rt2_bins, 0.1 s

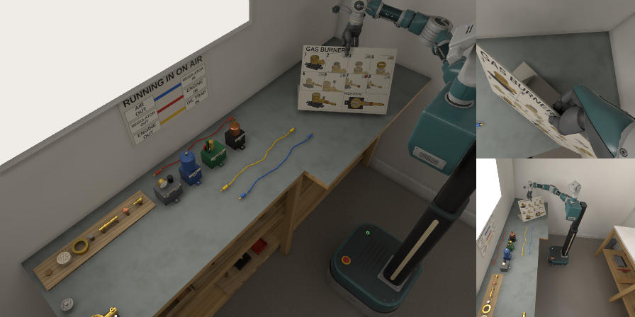R 591 -305 256, -42 50 -76, 55 -53 -65, 0, tips 15 40 124, 21 52 125, 3 51 125, -13 48 122, -27 48 109. Base. Camera -47 1060 1227, 45 -45 -77, -73 -69 -3

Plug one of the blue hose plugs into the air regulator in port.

0 128 128 126 128 128 128 255 128 128 128 128 128 128 128 128 128 128 128 128 128 128 128 128 128 128
